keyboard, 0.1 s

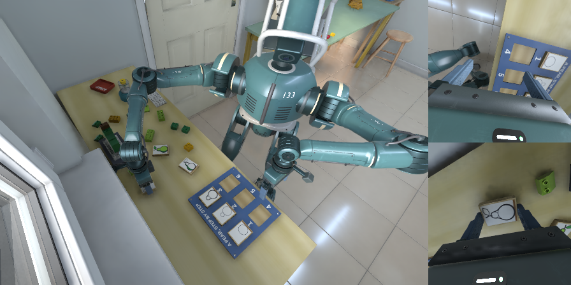R -230 761 400, 1 100 0, -49 0 87, 72. L 246 686 359, 4 100 -7, -77 -1 -64, 110. Base. Camera 798, 4 78 63, 100 -5 0

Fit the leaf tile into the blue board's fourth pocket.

R> d17 r10 s4 e3 x9 L> d24 r4
